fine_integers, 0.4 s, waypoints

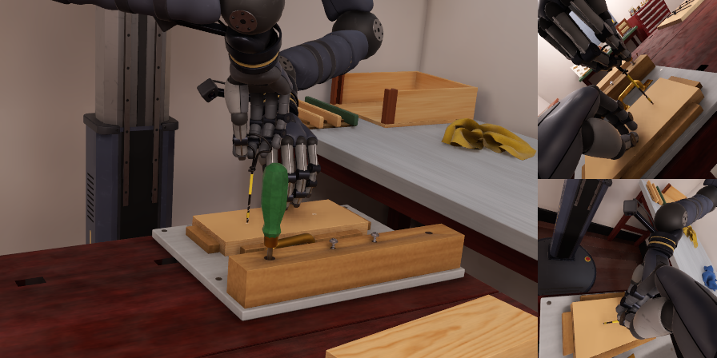R 456 -59 123, 0 -1 -100, -80 60 -1, 0, tips 15 41 123, 21 49 125, 4 50 124, -12 51 122, -28 49 110. L 433 10 37, 36 -13 -92, -87 32 -38, 0, tips 16 -40 124, 21 -56 125, 4 -56 125, -13 -56 121, -28 -58 109. Base. Camera 1334 -536 391, -82 49 -29, 49 87 7
45588,-5936,12265,-14033,28086,-111,0,1460,4088,12342,2111,4905,12521,413,5022,12413,-1235,5079,12176,-2770,4939,10973,43282,965,3689,-16513,23585,-4702,22,1585,-4044,12390,2140,-5578,12499,392,-5553,12543,-1275,-5600,12135,-2764,-5827,10905,0,0,0

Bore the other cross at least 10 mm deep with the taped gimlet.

45071,-5054,12310,-956,31367,-65,0,1800,6221,11340,1916,3512,11868,406,4496,12192,-1171,4832,12064,-2752,4873,10962,43012,1029,2979,-16542,23640,-4529,1934,1575,-2163,12679,2098,-5568,12505,396,-5568,12469,-1276,-5596,12138,-2759,-5825,10906,0,0,0
